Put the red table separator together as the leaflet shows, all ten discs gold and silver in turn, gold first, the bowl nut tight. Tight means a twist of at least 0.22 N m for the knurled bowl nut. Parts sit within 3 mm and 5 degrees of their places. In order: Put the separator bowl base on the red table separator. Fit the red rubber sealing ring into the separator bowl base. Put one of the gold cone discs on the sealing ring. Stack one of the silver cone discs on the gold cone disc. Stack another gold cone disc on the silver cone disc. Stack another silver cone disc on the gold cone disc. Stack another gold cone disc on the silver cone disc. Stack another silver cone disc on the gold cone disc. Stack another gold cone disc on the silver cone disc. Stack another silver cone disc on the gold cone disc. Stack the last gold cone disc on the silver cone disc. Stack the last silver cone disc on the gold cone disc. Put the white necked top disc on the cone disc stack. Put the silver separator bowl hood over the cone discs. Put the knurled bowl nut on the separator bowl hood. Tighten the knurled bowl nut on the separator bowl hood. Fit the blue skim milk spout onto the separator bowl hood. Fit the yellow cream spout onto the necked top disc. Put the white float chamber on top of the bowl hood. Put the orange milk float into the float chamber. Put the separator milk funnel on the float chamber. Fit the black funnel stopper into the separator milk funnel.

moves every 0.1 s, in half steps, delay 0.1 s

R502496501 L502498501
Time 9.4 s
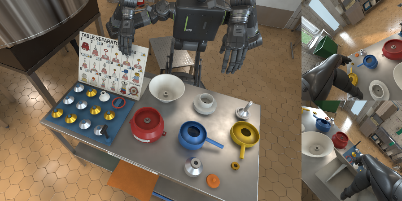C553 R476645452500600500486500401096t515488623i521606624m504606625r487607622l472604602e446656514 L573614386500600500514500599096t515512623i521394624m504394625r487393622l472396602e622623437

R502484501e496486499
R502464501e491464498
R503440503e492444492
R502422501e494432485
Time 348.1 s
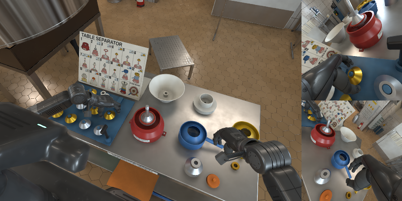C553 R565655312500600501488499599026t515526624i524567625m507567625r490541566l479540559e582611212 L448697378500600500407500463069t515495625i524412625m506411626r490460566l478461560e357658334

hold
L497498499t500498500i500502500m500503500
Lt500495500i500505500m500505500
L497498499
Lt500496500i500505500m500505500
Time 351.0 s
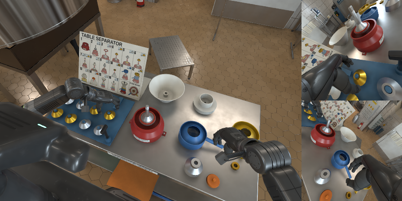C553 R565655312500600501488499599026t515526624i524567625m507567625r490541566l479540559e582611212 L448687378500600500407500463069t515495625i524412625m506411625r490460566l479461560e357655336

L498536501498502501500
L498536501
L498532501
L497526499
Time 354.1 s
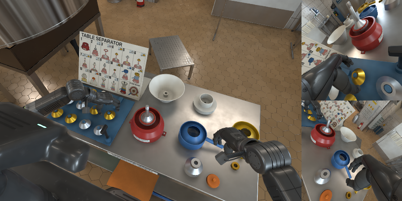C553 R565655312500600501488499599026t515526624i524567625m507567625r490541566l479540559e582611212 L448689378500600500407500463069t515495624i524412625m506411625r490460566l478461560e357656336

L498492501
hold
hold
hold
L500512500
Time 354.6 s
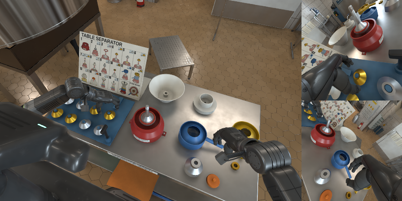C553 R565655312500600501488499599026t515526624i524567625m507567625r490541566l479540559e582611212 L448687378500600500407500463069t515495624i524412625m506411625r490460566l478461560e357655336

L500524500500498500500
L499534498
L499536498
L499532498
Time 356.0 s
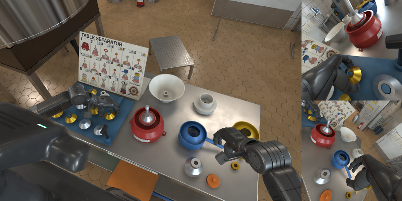C553 R565655312500600501488499599026t515526624i524567625m507567625r490541566l479540559e582611212 L448697377500600500407500462061t515491624i524416625m506416625r490460566l478461560e357658334

Lm500501500r500500497
Lt500497500m500502500l501499498
Li500501500r500500501l501500501
Lt500497500i500502500r500500501l500500501
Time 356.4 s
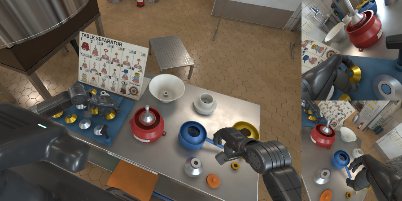C553 R565655312500600501488499599026t515526624i524567625m507567625r490541566l479540559e582611212 L448697377500600500407500462056t515488624i524418625m506418625r490460564l479461558e357658334

Lt500499500i500501500r500500502
Lt500501500l500500501
Lt500501500i500499500
hold
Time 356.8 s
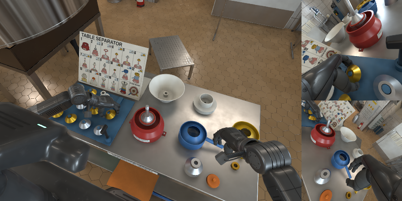C553 R565655312500600501488499599026t515526624i524567625m507567625r490541566l479540559e582611212 L448697377500600500407500462053t515487624i524419625m506418625r490460566l478461559e357658334

hold
Lt500506500i500494500m500495500
Lt500508500i500493500m500493500
Lt500506500i500494500
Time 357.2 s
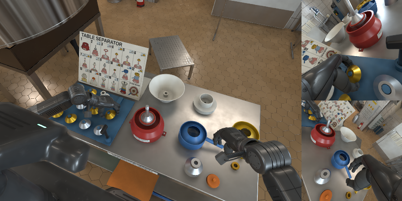C553 R565655312500600501488499599026t515526624i524567625m507567625r490541566l479540559e582611212 L448697377500600500407500462057t515489624i524417625m506417625r490460566l479461560e357658334

hold
hold
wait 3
L498478501
L498458501
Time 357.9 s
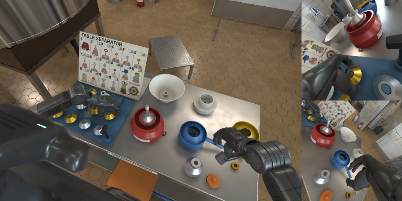C553 R565655312500600501488499599026t515526624i524567625m507567625r490541566l479540559e582611212 L448697377500600500407500462068t515495624i524411625m506412625r490460566l479461560e357658334

L498450501
L499458498
L498474501
hold
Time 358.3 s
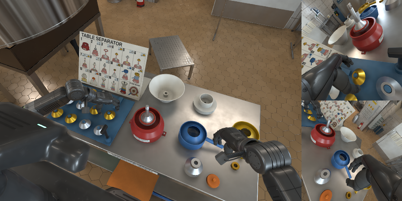C553 R565655312500600501488499599026t515526624i524567625m507567625r490541566l479540559e582611212 L448688377500600500407500462068t515495624i524411625m506412625r490460566l479461560e357655336

L498498501
hold
L500500500
L500512500
L500524500
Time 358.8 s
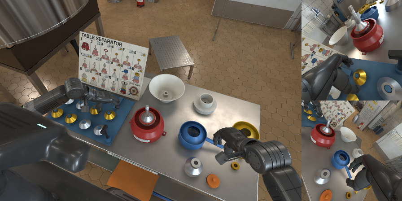C553 R565655312500600501488499599026t515526624i524567625m507567625r490541566l479540559e582611212 L448687378500600500407500462068t515495624i524411625m506412625r490460566l479461560e357655336

L500534500
L498536501
L498532501
L499524498
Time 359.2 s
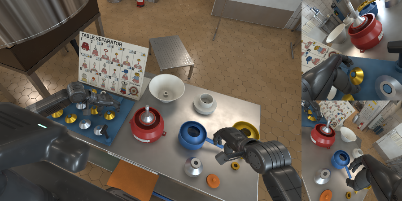C553 R565655312500600501488499599026t515526624i524567625m507567625r490541566l479540559e582611212 L448695378500600500407500462068t515495624i524411625m506412625r490460566l479461560e357657335

L499514498
L500504500
hold
hold
Lt500497500i500503500m500503500
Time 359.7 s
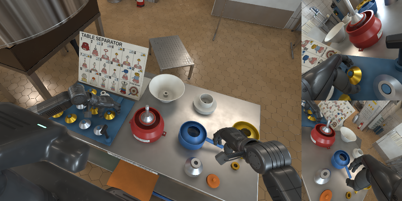C553 R565655312500600501488499599026t515526624i524567625m507567625r490541566l479540559e582611212 L448697378500600500407500462068t515495624i524411625m506412625r490460566l479461560e357658334

Lt500495500i500505500m500505500
L498498501t500495500i500505500m500505500
Lt500496500i500505500m500504500
Li500501500m500501500r500500499l500500499
L500498500t500497500i500501500m500501500r500500498l500500498
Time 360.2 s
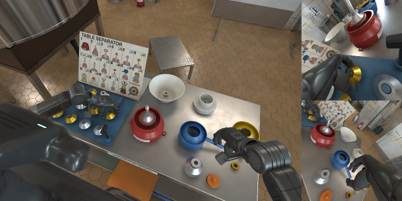C553 R565655312500600501488499599026t515526624i524567625m507567625r490541566l479540559e582611212 L448697378500600500407500462057t515489624i524418625m506417625r490460566l479461560e357658334

Lt500499500i500501500m500501500r500500501l501500500
Lt500498500i500502500m500502500r500500501l501500500
Lt500498500i500502500r500500499l500500499
Lt499500500i500501500m500501500r499500500l500500501
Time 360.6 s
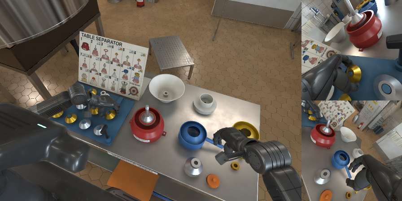C553 R565655312500600501488499599026t515526624i524567625m507567625r490541566l479540559e582611212 L448697378500600500407500462054t515488624i524419625m506419625r490460566l479461559e357658334

Lt500501500i500499500r500500501l500500501
Lt500501500i500499500m500499500r500500501
hold
hold
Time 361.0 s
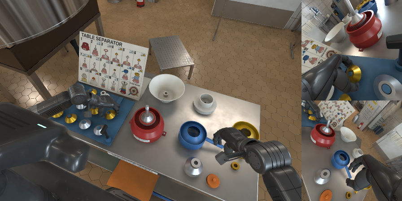C553 R565655312500600501488499599026t515526624i524567625m507567625r490541566l479540559e582611212 L448697378500600500407500462054t515488624i524419625m506419625r490460566l479461560e357658334

Lt500503500i500497500m500497500
Lt500507500i500493500m500493500
Li500493500
hold
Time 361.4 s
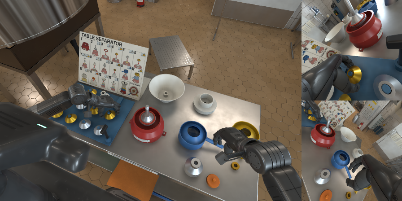C553 R565655312500600501488499599026t515526624i524567625m507567625r490541566l479540559e582611212 L448697378500600500407500462064t515492625i524414625m506414625r490460566l479461560e357658334

hold
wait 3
L498478501
L498458501
L500450500
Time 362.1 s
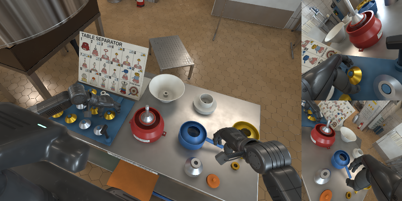C553 R565655312500600501488499599026t515526624i524567625m507567625r490541566l479540559e582611212 L448696378500600500407500462068t515495625i524411625m506412625r490460566l479461560e357658334

L499458498
L498474501
L498490501
hold
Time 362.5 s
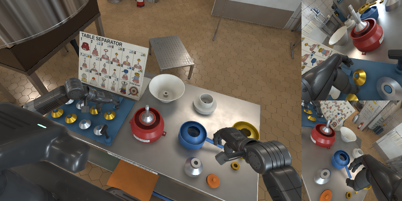C553 R565655312500600501488499599026t515526624i524567625m507567625r490541566l479540559e582611212 L448688377500600500407500462068t515495625i524411625m506412625r490460566l479461560e357655336

hold
L500512500
L500524500
L500534500
L498536501
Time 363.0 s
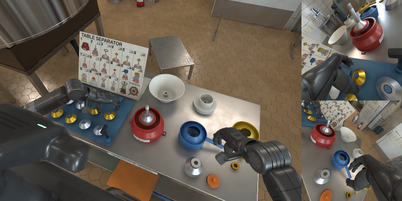C553 R565655312500600501488499599026t515526624i524567625m507567625r490541566l479540559e582611212 L448689378500600500407500462068t515495625i524411625m506412625r490460566l479461560e357656336

L500532500
L500524500
L500514500
hold
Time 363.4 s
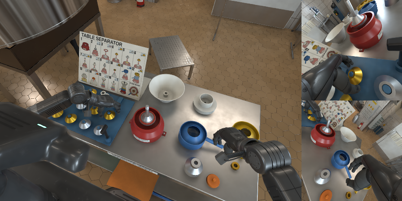C553 R565655312500600501488499599026t515526624i524567625m507567625r490541566l479540559e582611212 L448696378500600500407500462068t515495625i524411625m506412625r490460566l479461560e357658334

hold
hold
Lt500495500i500505500m500505500
L497498499
Lt500495500i500505500m500505500
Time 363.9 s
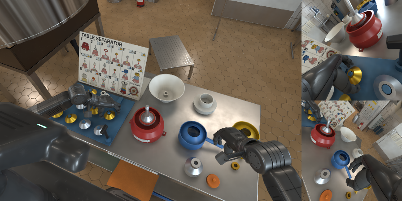C553 R565655312500600501488499599026t515526624i524567625m507567625r490541566l479540559e582611212 L448697378500600500407500462063t515492625i524414625m506414625r490460566l479461560e358658334

L498500501t500499500i500501500m500501500
Lt500498500i500501500m500501500r500500499l500500499
Lt500499500i500502500m500502500r500499500l501500500
Lt500498500r500500499
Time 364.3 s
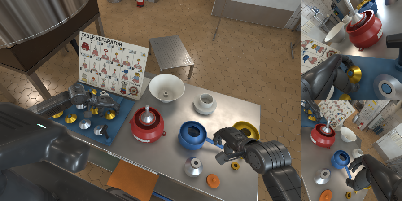C553 R565655312500600501488499599026t515526624i524567625m507567625r490541566l479540559e582611212 L448697378500600500407500462058t515489625i524417625m506417625r490460566l479461559e357658334

Lt500498500r500500498l500500499
Lm500501500r500501500l499500500
Lr500500501l500500501
hold
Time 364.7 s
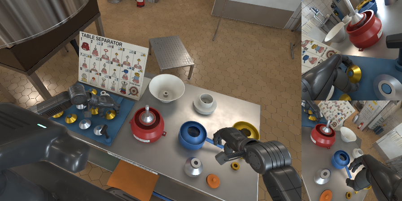C553 R565655312500600501488499599026t515526624i524567625m507567625r490541566l479540559e582611212 L448697378500600500407500462054t515488625i524418625m506419625r490460565l478461559e357658334

hold
Lt500506500i500495500m500494500
Lt500507500i500493500m500492500
Lt500506500
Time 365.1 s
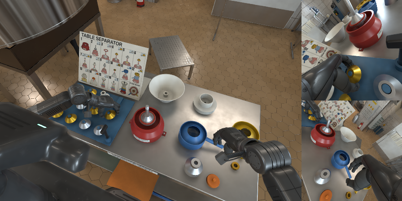C553 R565655312500600501488499599026t515526624i524567625m507567625r490541566l479540559e582611212 L448697378500600500407500462060t515491625i524415626m506416626r490460566l479461560e357658334

hold
hold
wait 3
L500478500
L500456500
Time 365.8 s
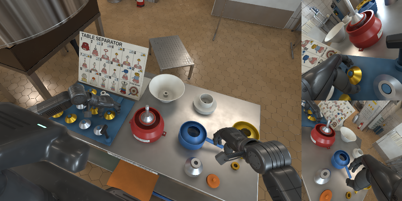C553 R565655312500600501488499599026t515526624i524567625m507567625r490541566l479540559e582611212 L448697378500600500407500462068t515495625i524412625m506411625r490460566l479461560e357658334

L500448500
L500456500
L498474501
hold
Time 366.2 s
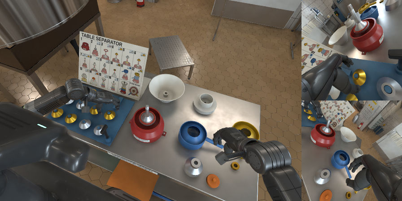C553 R565655312500600501488499599026t515526624i524567625m507567625r490541566l479540559e582611212 L448688378500600500407500462068t515495625i524412625m506411625r490460566l479461560e357655336

hold
hold
L500512500
L500526500
L498534501497500499500
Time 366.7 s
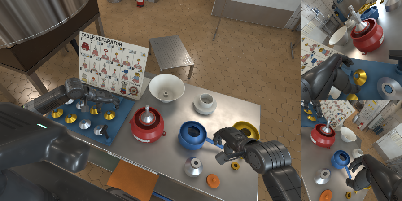C553 R565655312500600501488499599026t515526624i524567625m507567625r490541566l479540559e582611212 L448688378500600500407500462068t515495625i524412625m506411625r490460566l479461560e357655336

L498534501
L500532500
L499526498
L499514498
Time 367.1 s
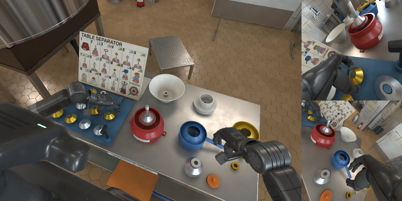C553 R565655312500600501488499599026t515526624i524567625m507567625r490541566l479540559e582611212 L448695378500600499407500462068t515495625i524412625m506411625r490460566l479461560e358658334

hold
hold
hold
L498498501t500496500i500505500m500505500
L499498503
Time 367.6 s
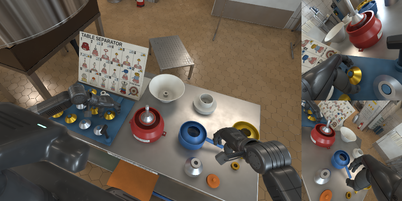C553 R565655312500600501488499599026t515526624i524567625m507567625r490541566l479540559e582611212 L448697377500600499407500462068t515495625i524412625m506412625r490460566l479461560e358658334

Lt500496500i500505500m500505500
Lt500496500i500503500m500504500
Lt500500499i500501500m500501500
Lt500498500i500501500m500502500r500500499l500500499
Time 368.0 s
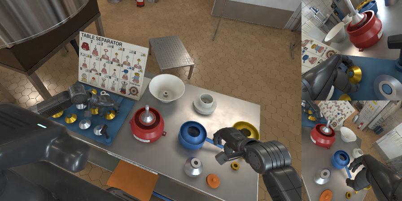C553 R565655312500600501488499599026t515526624i524567625m507567625r490541566l479540559e582611212 L448697378500600499407500462057t515490625i524418625m506418626r490460566l479461560e358658334

Li500501500m500501500r499500500
Lt500496500m500502500r500500499
Lt500498500m500500499r500500501
hold
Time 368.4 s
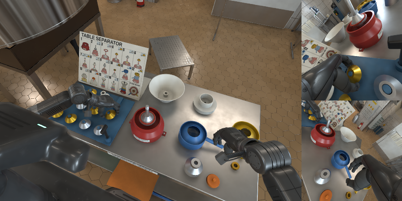C553 R565655312500600501488499599026t515526624i524567625m507567625r490541566l479540559e582611212 L448697378500600499407500462054t515488624i524418625m506419625r490460566l479461559e358658334

Lm500499500
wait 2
Lt500506500i500494500m500494500
Lt500508500i500493500m500493500
hold
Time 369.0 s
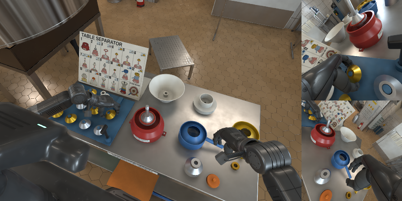C553 R565655312500600501488499599026t515526624i524567625m507567625r490541566l479540559e582611212 L448697378500600499407500462057t515489624i524417626m506417625r490460567l479461559e358658334

Lt500503500
hold
hold
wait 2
L498478501
